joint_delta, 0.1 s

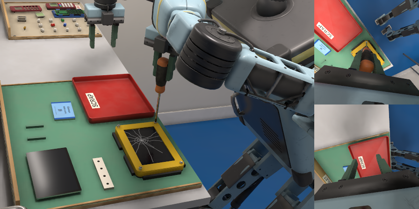R joints 105 72 -61 118 -85 108 -44, 417 -373 165, -2 -1 -100, -100 0 2, 56. L joints 135 -5 -86 101 107 -89 -35, 324 -109 193, -1 0 -100, -63 77 0, 29. Torso joints 386. Base. Camera 758 813 708, -36 -78 -52, -93 35 13

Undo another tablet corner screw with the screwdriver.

L511498487496510509768471 B500500500
